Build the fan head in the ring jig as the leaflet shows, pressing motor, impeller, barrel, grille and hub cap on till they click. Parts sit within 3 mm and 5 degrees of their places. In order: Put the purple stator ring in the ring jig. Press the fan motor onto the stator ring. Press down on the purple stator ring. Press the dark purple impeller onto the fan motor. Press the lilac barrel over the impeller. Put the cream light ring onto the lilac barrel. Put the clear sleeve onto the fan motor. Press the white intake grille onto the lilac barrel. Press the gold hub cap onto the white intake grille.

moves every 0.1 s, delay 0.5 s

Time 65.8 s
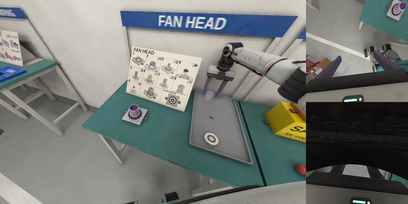C545 R592610377500600500591500458068e598538303 L401550272500600500599500517128e377494202 E490545

hold
hold
hold
hold
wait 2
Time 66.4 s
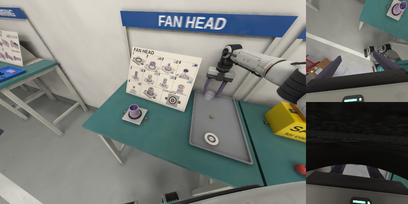C545 R592611378500600500591500458067e598539303 L401550272500600500599500517128e377494202 E490545

R499495496
R497490491
R494488478
R490488464
R485488455499501501500
R480488452
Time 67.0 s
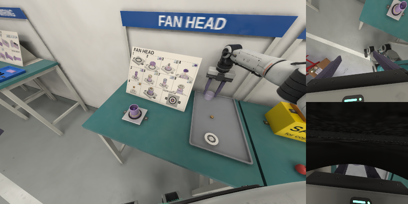C545 R592611377500600500591500458053e598539303 L401550272500600500599500517128e377494202 E490545

R476488452499501501500
R473489453
R468489456498501500500
R463489460
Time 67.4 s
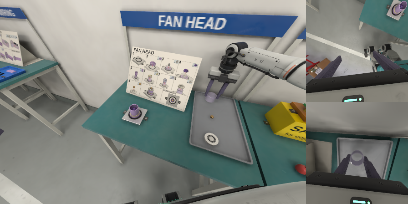C545 R589606366501600501591500458053e609537295 L401550272500600500599500517128e377494202 E490545

R459489465499501501500e498494502
R455490470499502501500e493493509
R452490476e485494518
R449491482e478493524
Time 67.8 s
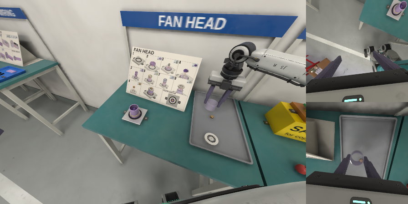C545 R577601345500600501590500456053e620535283 L401550272500600500599500517128e377494202 E490545

R447492487e471492528
R446492493500501501500e464492530
R445493498
R445494502500501501500
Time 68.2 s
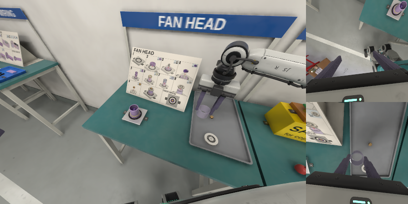C545 R559596330500600501589500454053e620534284 L401551272500600500599500517128e377494202 E490545

R446495505
R447495508500501500500
R447496512
R447497514501501501500
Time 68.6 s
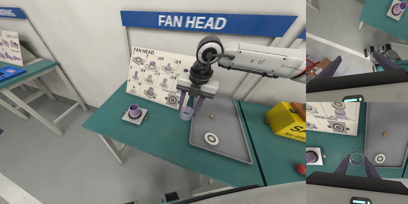C545 R538592325501600500589499454053e607529296 L401550272500600500599500517128e377494202 E490545

R447498516
R448499518e447497505
R450502520501501501500e446498501
R453504521
